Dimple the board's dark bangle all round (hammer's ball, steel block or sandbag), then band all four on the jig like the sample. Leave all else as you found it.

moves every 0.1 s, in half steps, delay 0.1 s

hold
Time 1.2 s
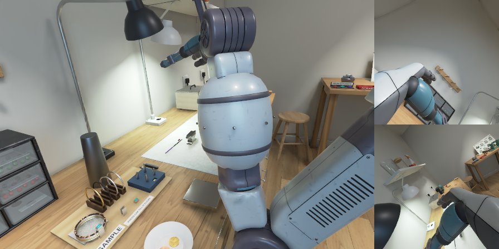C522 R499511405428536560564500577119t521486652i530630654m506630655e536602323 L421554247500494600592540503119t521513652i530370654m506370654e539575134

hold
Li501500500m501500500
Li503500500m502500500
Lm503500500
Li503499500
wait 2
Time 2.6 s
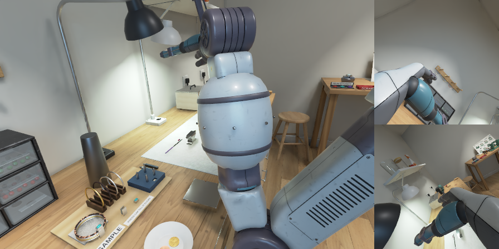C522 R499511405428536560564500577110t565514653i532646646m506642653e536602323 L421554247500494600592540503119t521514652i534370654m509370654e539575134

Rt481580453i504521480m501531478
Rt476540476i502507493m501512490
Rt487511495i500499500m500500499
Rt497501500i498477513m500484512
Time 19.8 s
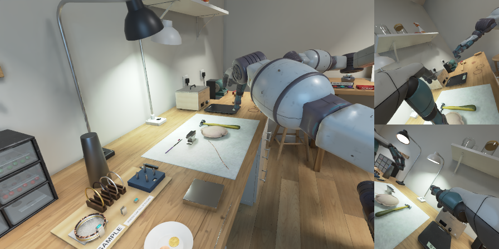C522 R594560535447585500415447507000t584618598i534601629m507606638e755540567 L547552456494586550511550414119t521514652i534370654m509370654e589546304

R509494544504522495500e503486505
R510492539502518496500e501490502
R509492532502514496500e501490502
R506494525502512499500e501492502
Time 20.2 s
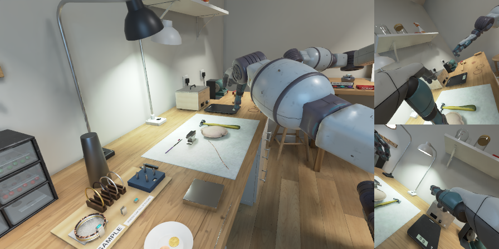C522 R597558545451586510416450520000t584618598i534601629m507606638e756537568 L547552456494586550511550414119t521514652i534370654m509370654e589546304

R503496517502510499500e499492503
R504498510e500498500
hold
hold
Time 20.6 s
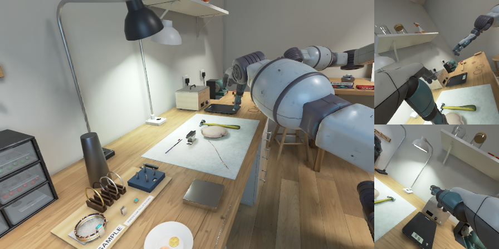C522 R598557549452587513417450524000t584618598i534601629m507606638e756535568 L547552456494586550511550414119t521514652i534370654m509370654e589546304

hold
hold
R499498498e498502501 L500498500e498504501
Re497508502 Le496508500
R500498500e498512504 L500498500e494514502
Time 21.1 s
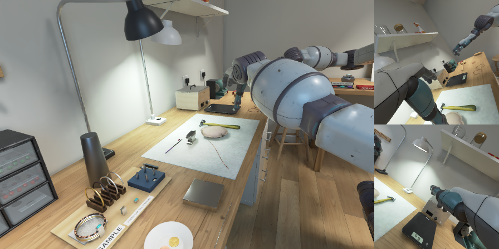C522 R598557549452587513417450524000t584618598i534601629m507606638e757535568 L547552456494586550511550414119t521514652i534370654m509370654e589546304

Re496516505 Le492518503
Re496520505 Le490520504
R500498500501500502500e494524506 L500498500e489524505
Re494526506 Le489526505
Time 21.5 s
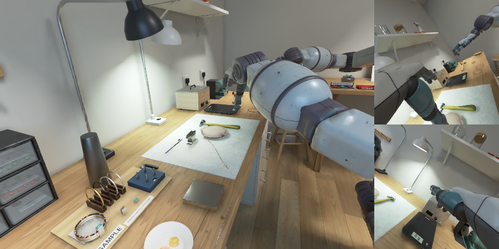C522 R598557549452587513417450524000t584618598i534601629m507606638e756539569 L548552456494587550511550414119t521514652i534370654m509370654e587549304

Re493526507 Le489528505
Re491526508 Le487526506
Re491528508 Le487528506
Re490530506 Le487528506
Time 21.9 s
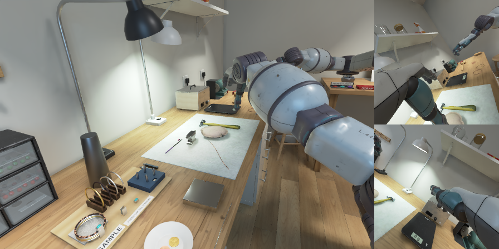C522 R598557549452586514417450524000t584618598i534601629m507606638e755544570 L547552456494586550512550414119t521514652i534370654m509370654e585555305

Re490528506 L500500500e487528506
Re490524506 L500500500e489524505
R500500500e492522505 Le490520504
Re493516504 L500500500e493516504
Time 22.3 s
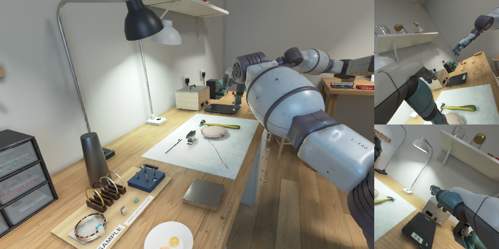C522 R598557549452586514417450524000t584618598i534601629m507606638e753550572 L547552456494586550511550414119t521514652i534370654m509370654e582560306

R500504500 Le495512503
L500502500
hold
hold
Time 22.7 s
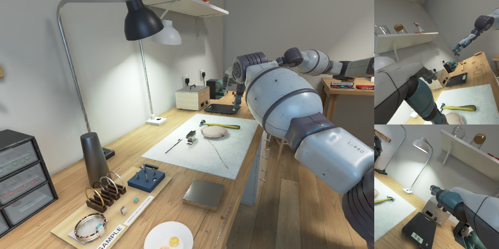C522 R598557549452586514417450523000t584618598i534601629m507606638e752552572 L547552456494586550511550414119t521514652i534370654m509370654e581562307

hold
L493512519494506502500
L485524540485514502500
R498502501 L476538563478522502500
L471546575473526503500
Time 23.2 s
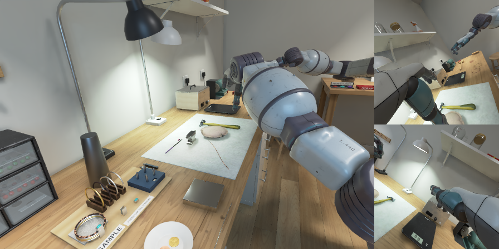C522 R598557548452586514417450523000t584618598i534601629m507606638e752552572 L546554459495588546507547412119t521514652i534370654m509370654e578563312

L472550579472528504500
L472548579470528505500
L472548579471526506500
L471548582471526506500
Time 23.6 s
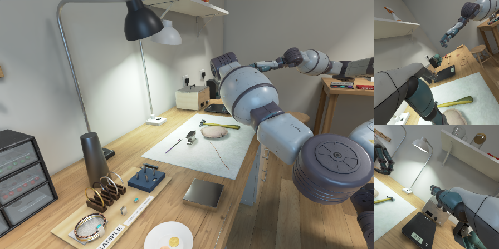C522 R597558549452586514417450524000t584618598i534601629m507606638e752552572 L541563472500595532491532406119t521514652i534370654m509370654e569563336

L471550582471526506500
L472550579473526505500
L470556573474524504500e491468621
L468562562479520504500
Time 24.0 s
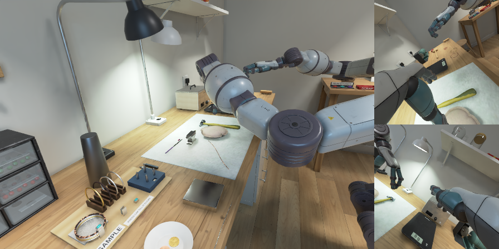C522 R598558549452586514417450524000t584618598i534601629m507606638e752552572 L535575489501600510470510405119t521514652i534370654m509370654e565558363

L468566544486512504500
R500498500500500500500 L471564525
L476554510
L482540505
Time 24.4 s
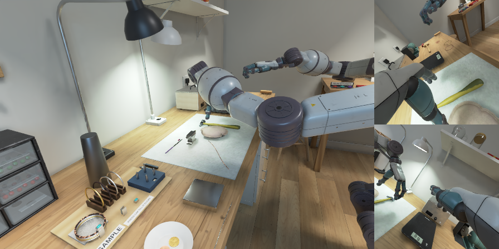C522 R598558549452587514417450524000t584618598i534601629m507606638e752552572 L529588499500600499460499408119t521514652i534370654m509370654e565556381

L490520504
L498508504
hold
hold
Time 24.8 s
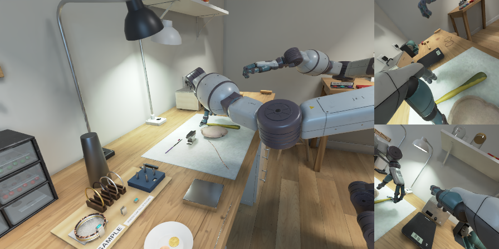C522 R598557549452587514417450524000t584618598i534601629m507606638e752552572 L527593499500600499461499408119t521514652i534370654m509370654e566558382

hold
hold
Lt500499501i500502501m500502500
Lt500495501i500505501m500505500
Lt500492501i500509501m500508500
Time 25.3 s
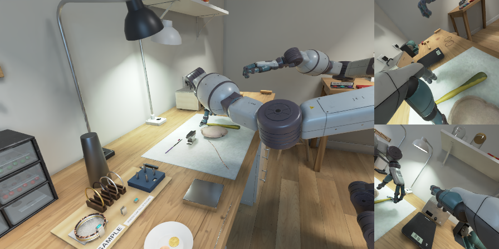C522 R598557549452587514417450524000t584618598i534601629m507606638e752552572 L527593499500600499461499408119t521514652i534370654m509370654e566558382

Lt500489501i500509500m500510500
Lt500488501i500507499m500511500
Li500507499m500511500
Li500508500m500511500
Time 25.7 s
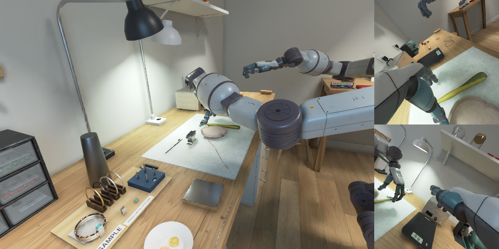C522 R598557549452587514417450524000t584618598i534601629m507606638e752552572 L527593499500600499461499408104t521505653i534381655m509380654e566558382

Lt500499498i500510500m500511500
Lt500496499i500511500m500511500
Lt500492500i500511500m500511500
Lt500490500i500511500m500512500
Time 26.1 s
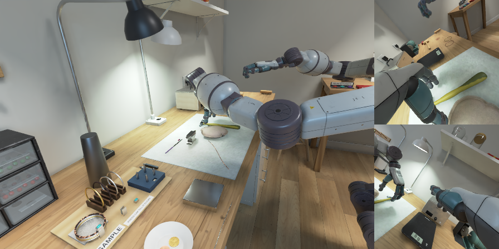C522 R598557549452587514417450524000t584618598i534601629m507606638e752552572 L527593499500600499461499408082t521496653i534394655m509395654e566558382

Lt500489500i500511500m500512500
Lt500490500i500511500m500512500
Lt500490500i500511500m500505500
Lt500490500i500506500m500505500
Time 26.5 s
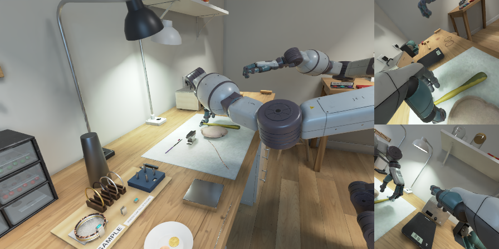C522 R598557549452587514417450524000t584618598i534601629m507606638e752552572 L527593499500600499461499408055t521484653i534407655m509410655e566558382

Lt500490500i500504500
Lt500499500i500503500
Lt501489498i499507498m500507498
Lt500498500i500500499m501500500
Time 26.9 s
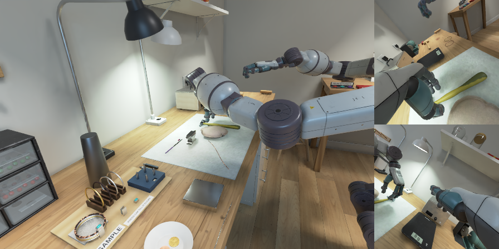C522 R598557549452587514417450524000t584618598i534601629m507606638e752552572 L527593499500600499461499408039t521474654i534415655m509414655e566558382

Lt500498500i500499500m501500500
Lt500500501i501496501m500496501
Lt500499500
hold
hold
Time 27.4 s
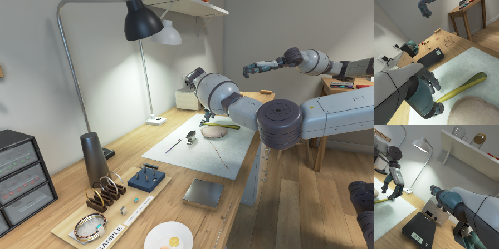C522 R598557549452587514417450524000t584618598i534601629m507606638e752552572 L527593499500600499461499408035t522470653i534415654m509414654e566558382

L500502500
L498506501
L498510501
L498512501500502500500
L498512501
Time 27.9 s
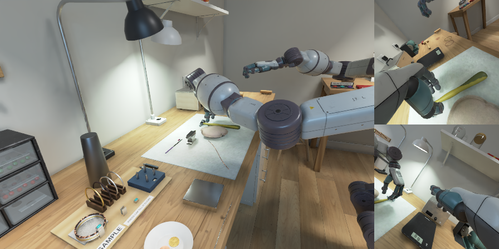C522 R598557549452587514417450524000t584618598i534601629m507606638e752552572 L526594500500600499461499408035t522470653i534415654m509414654e566558382

L498512501
L498512501
L498512501500502500500
L498512501
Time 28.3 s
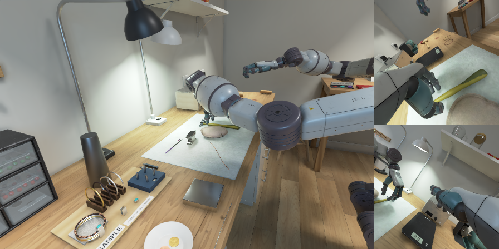C522 R598557549452587514417450524000t584618598i534601629m507606638e752552572 L526596500500600499460499408035t522470653i534415654m509414654e567559383

L498512501
L497512499
L499512498
L500512500
